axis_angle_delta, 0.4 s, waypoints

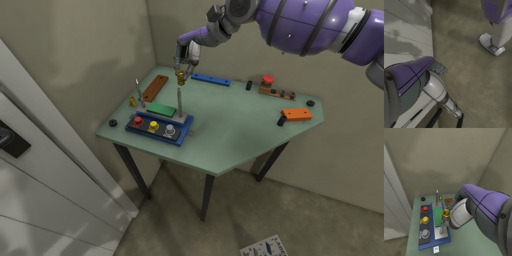R 595 -109 1022, -18 38 -91, 91 42 0, 7, tips 15 31 124, 16 61 125, 6 44 65, -10 43 58. L -35 331 403, -62 17 -76, -78 -7 62, 96, tips 15 12 123, 21 -106 124, 4 -106 125, -13 -107 122. Base. Head -16 50. Camera 162 -20 1306, 62 -17 -77, -27 -96 0

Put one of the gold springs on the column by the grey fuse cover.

right position: 0.1 0.7 -0.5; rotation: 0.72 -0.64 0.26 0.1; gripper: 0.0; thumb: 0.1 1.0 -0.2; index: 0.1 -0.9 -0.3; middle: 0.0 0.1 -0.1; ring: 0.0 0.0 -0.1
left position: 0.0 0.0 0.0
base: 0.0 0.0 0.0
head: -0.1 0.0
